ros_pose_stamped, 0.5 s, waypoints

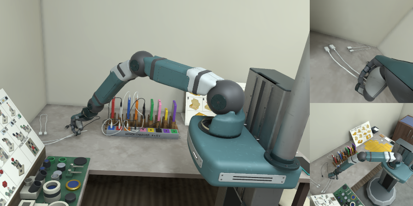R 625 -454 38, 14 5 -99, 63 -77 5, 0, tips 18 38 106, 19 51 108, 6 45 64. Base. Camera 354 740 707, -9 -93 -37, -99 6 10
pose: {position: {x: 0.6253, y: -0.4538, z: 0.0382}, orientation: {x: -0.938, y: -0.338, z: -0.075, w: 0.001}}
gripper: {position: 0.0000}
thumb: {thumb_x: 0.0176, thumb_y: 0.0383, thumb_z: 0.1064}
index: {index_x: 0.0193, index_y: 0.0505, index_z: 0.1076}
middle: {middle_x: 0.0063, middle_y: 0.0449, middle_z: 0.0635}
base: {forward: 0.0000, left: 0.0000, turn_left: 0.000}

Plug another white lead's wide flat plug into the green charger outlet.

pose: {position: {x: 0.6255, y: -0.4489, z: 0.0652}, orientation: {x: -0.935, y: -0.349, z: -0.069, w: -0.002}}
gripper: {position: 0.0003}
thumb: {thumb_x: 0.0178, thumb_y: 0.0420, thumb_z: 0.1046}
index: {index_x: 0.0203, index_y: 0.0465, index_z: 0.1055}
middle: {middle_x: 0.0063, middle_y: 0.0451, middle_z: 0.0635}
base: {forward: 0.0001, left: 0.0000, turn_left: 0.000}
